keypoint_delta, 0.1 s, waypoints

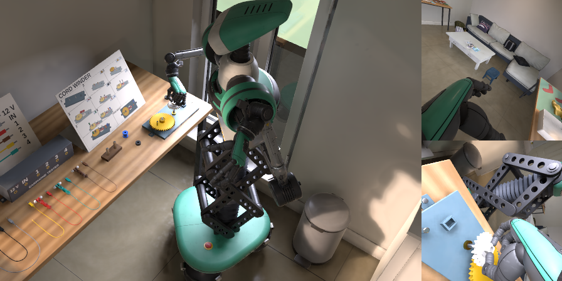R -64 1531 1706, -34 88 -34, 83 11 -55, 6, tips 19 31 107, 19 60 108, 7 45 62, -10 43 56, -22 42 51. L 77 1043 904, -84 53 -14, -25 -15 96, 96, tips 15 12 123, 21 -106 124, 4 -106 125, -13 -107 122, -28 -104 102. Base. Camera 1613, 6 72 69, 100 -8 0

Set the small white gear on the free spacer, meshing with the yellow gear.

R501516499504500496494499502t500504498i501492496m500500501r500500500l501499501 L500500500500501500501500500 B499500500
